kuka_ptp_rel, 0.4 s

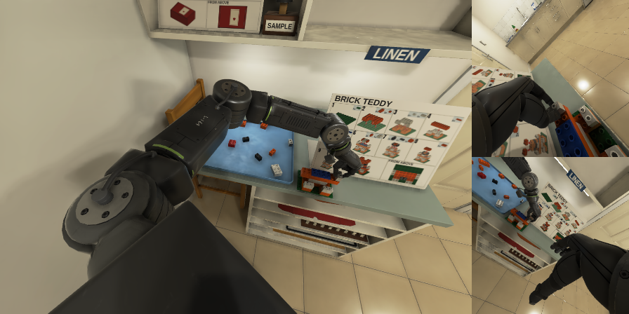R joints 4 98 29 142 101 -72 35, 351 -241 295, 0 0 -100, 92 39 0, 81, tips 13 -10 103, 18 89 104, 3 90 105, -11 90 102, -24 88 86. L joints 91 24 -105 79 102 -38 -13, 588 1 86, 1 -2 -100, -46 89 -3, 3, tips 13 -28 104, 13 -50 105, 6 -38 53, -9 -36 47, -18 -35 43. Torso joints 633. Base. Head 43 49. Camera 110 52 540, 48 45 -75, 68 -73 0

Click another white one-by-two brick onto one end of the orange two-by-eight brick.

R: PTP_REL {A1 0.13, A2 -0.13, A3 0.05, A4 0.10, A5 0.03, A6 -0.17, A7 0.06}
L: PTP_REL {A1 0.11, A2 0.09, A3 0.50, A4 -0.02, A5 0.49, A6 -0.71, A7 -0.82}
L: GRIP(0.0)
